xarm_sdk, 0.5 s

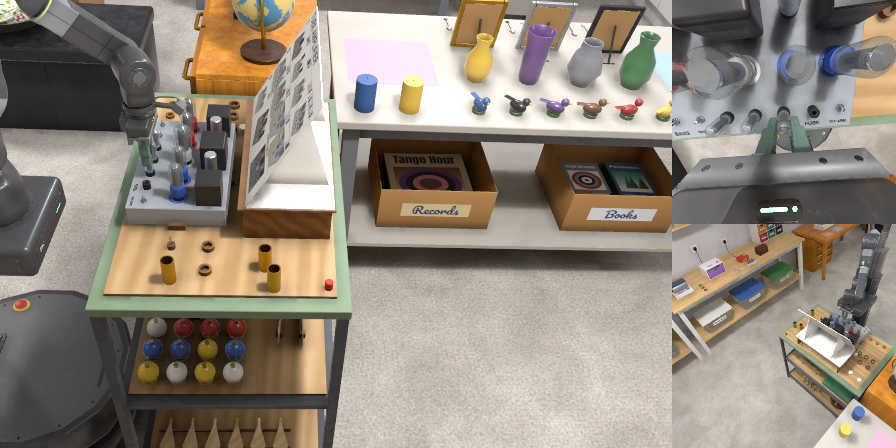R 388 95 114, 0 0 -100, 1 -100 0, 19. Base. Camera 713 -1134 1068, 7 73 -68, 100 -3 7
arm.set_servo_cartesian([387.8, 95.3, 114.5, -180.0, -0.1, 0.5])
arm.set_gripper_position(144)
base.move(0.0, 0.0, 0.0)

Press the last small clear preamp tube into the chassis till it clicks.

arm.set_servo_cartesian([386.4, 95.4, 97.2, -180.2, 0.3, 0.5])
arm.set_gripper_position(59)
